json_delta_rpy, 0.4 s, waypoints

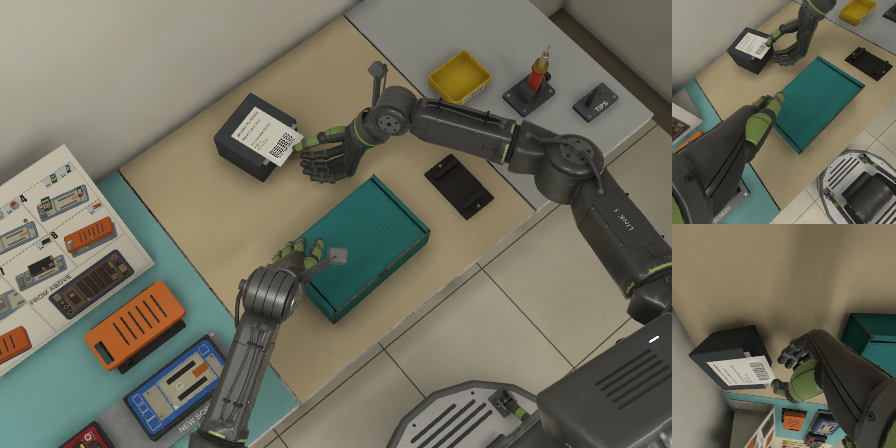R 701 -42 83, 56 79 -27, -19 -19 -96, 25, tips 15 27 124, 21 67 125, 4 67 125, -12 67 122, -28 70 109. L 454 112 151, -42 -20 -89, -89 30 35, 30, tips 56 -104 74, 27 -143 97, 4 -154 102, -18 -145 98, -40 -122 85. Base. Camera 158 295 1360, 29 -21 -93, -63 -78 -2

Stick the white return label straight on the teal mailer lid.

{"right": {"position": {"x": 25.3, "y": 12.3, "z": -8.1}, "rotation": {"roll": 5.2, "pitch": -3.9, "yaw": -0.1}, "grip": 0.13, "thumb": {"thumb_x": 0.0, "thumb_y": 5.1, "thumb_z": 0.0}, "index": {"index_x": 0.0, "index_y": -7.5, "index_z": 0.0}, "middle": {"middle_x": 0.0, "middle_y": -7.5, "middle_z": 0.0}, "ring": {"ring_x": 0.0, "ring_y": -8.5, "ring_z": 0.0}, "little": {"little_x": -0.1, "little_y": -8.7, "little_z": 0.0}}, "left": {"position": {"x": 0.4, "y": 0.3, "z": -0.3}, "thumb": {"thumb_x": -0.5, "thumb_y": -0.2, "thumb_z": -0.7}, "index": {"index_x": 0.0, "index_y": -0.1, "index_z": -0.1}, "ring": {"ring_x": -0.1, "ring_y": 0.0, "ring_z": 0.0}, "little": {"little_x": 0.6, "little_y": 0.7, "little_z": 0.7}}, "base": {"forward": 0.1, "left": 0.0, "turn_left": 0.0}}
